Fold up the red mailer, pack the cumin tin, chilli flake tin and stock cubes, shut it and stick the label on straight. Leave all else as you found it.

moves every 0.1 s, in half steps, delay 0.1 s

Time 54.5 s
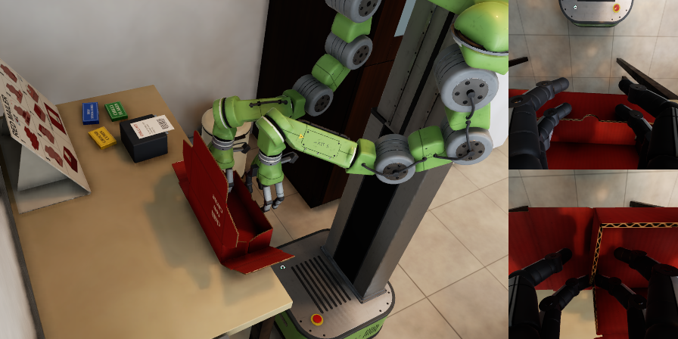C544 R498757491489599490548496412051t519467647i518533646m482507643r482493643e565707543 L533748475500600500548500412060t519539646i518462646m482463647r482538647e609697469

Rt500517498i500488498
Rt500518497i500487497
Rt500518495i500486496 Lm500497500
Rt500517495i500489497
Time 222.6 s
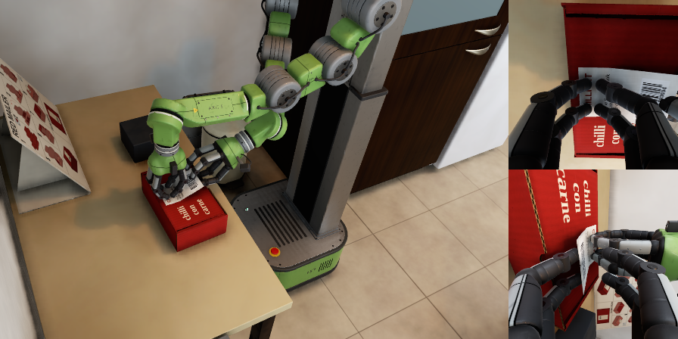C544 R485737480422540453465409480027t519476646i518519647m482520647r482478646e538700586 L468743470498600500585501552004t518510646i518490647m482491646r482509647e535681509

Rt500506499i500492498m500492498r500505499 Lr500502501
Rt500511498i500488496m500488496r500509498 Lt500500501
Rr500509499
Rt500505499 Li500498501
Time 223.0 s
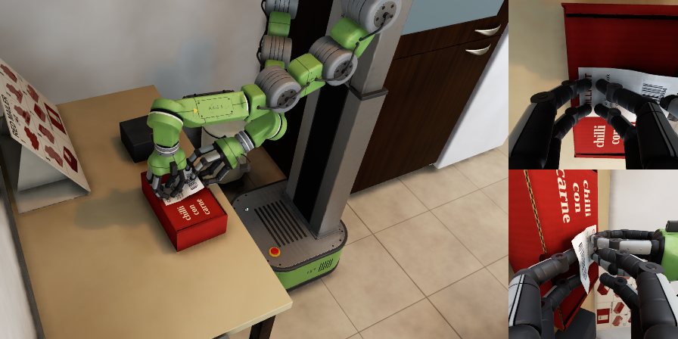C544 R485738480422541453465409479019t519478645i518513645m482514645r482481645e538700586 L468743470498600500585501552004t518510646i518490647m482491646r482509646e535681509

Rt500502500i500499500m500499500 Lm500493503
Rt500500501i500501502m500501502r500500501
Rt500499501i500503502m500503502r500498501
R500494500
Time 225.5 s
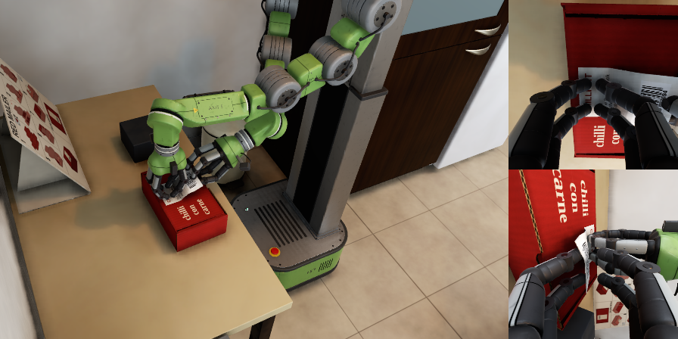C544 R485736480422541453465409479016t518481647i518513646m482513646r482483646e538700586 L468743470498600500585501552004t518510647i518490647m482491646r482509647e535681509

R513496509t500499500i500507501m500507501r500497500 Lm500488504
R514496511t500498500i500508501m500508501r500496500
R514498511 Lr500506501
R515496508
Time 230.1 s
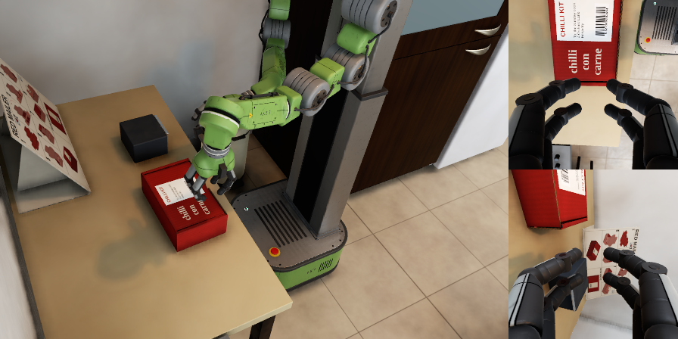C544 R486728521418528450476404486026t518479647i518521647m482521647r482479647e540708630 L496718451492599512586500552030t518523647i518477646m482477647r482523646e551674500

hold
hold
hold
hold
hold
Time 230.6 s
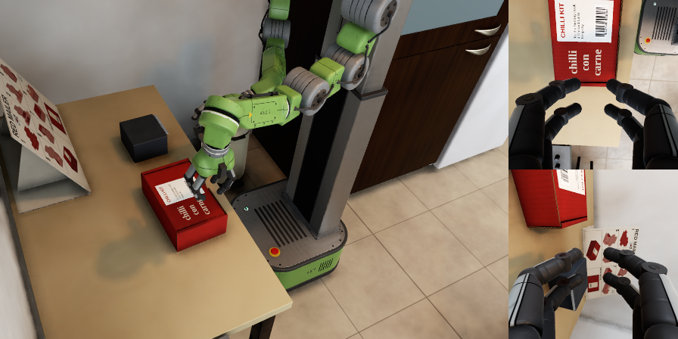C544 R485728521418528450476404486026t518479647i518521647m482521647r482479647e540708630 L496718451492599512586500552030t518523647i518477646m482477647r482523646e551674500

hold
hold
hold
hold
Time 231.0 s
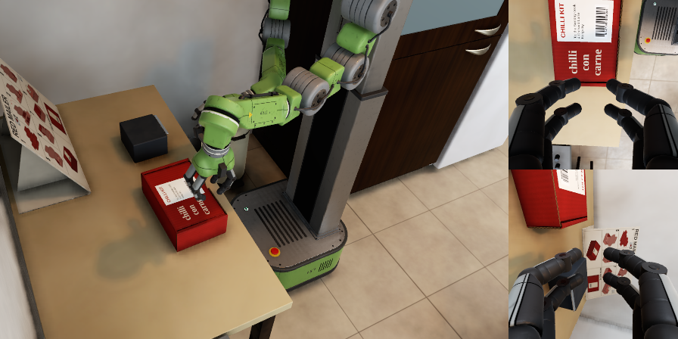C544 R485728521418528450476404486026t518479647i518521647m482521647r482479647e540708630 L496718451492599512586500552030t518523647i518477646m482477647r482523646e551674500

hold
hold
hold
hold
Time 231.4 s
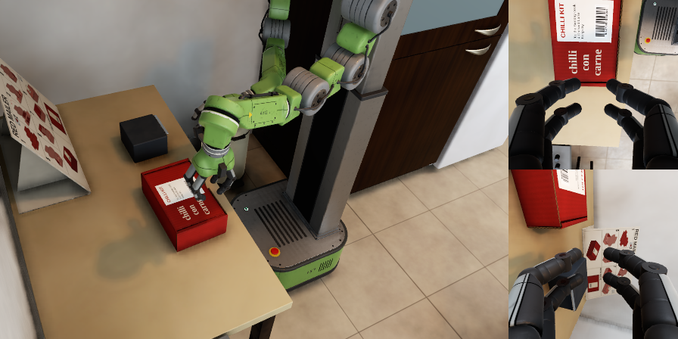C544 R485728521418528450476404486026t518479647i518521647m482521647r482479647e540708630 L496718451492599512586500552030t518523647i518477646m482477647r482523646e551674500

done
